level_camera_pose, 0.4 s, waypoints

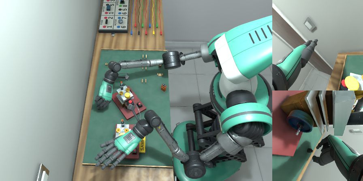R -206 1104 675, -65 74 -15, 23 0 -97, 17, tips 15 24 124, 15 69 125, 6 44 74, -10 40 66, -21 39 60. L -91 976 349, -36 88 -29, 69 47 56, 29, tips 55 -104 74, 26 -143 97, 4 -153 102, -18 -145 97, -40 -122 85. Base. Camera 1157, 0 82 57, 100 0 0
R448776419435574485523500403017t500500500i500500500m500500500r500500500l500500500 L477744337464588471569547556029t500500500i500500500m500500500r500500500l500500500 B500500500

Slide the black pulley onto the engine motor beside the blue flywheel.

R449783419435574485523500403017m500500499r500500499
